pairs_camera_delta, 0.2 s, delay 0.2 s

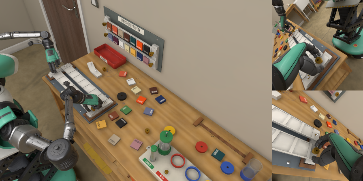R -242 100 1252, 1 69 73, 85 -38 35, 34, tips 15 22 124, 24 71 125, 6 71 125, -10 40 65, -22 40 58. L -553 -146 1482, -1 68 73, -37 -68 64, 35, tips 15 -22 124, 23 -71 125, 6 -72 125, -10 -40 65, -21 -39 59. Base. Camera 1042, -1 -68 -73

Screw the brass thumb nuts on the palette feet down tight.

R: position x=+1 y=-1 z=+2 rotation rx=+0.1 ry=-32.7 rz=-34.8 grip=+1 thumb thumb_x=+0 thumb_y=-1 thumb_z=-1 index index_x=+0 index_y=+0 index_z=+0 middle middle_x=+0 middle_y=+0 middle_z=-1 ring ring_x=+0 ring_y=+0 ring_z=+0 little little_x=+1 little_y=+0 little_z=+1 | L: position x=-2 y=+1 z=-1 rotation rx=-0.3 ry=-32.6 rz=-35.0 grip=+1 thumb thumb_x=+0 thumb_y=+0 thumb_z=+0 index index_x=+0 index_y=+0 index_z=+0 middle middle_x=+0 middle_y=+0 middle_z=+0 ring ring_x=+0 ring_y=+0 ring_z=+0 little little_x=+0 little_y=+0 little_z=+1 | base forward=+0 left=+0 turn_left=+0.0
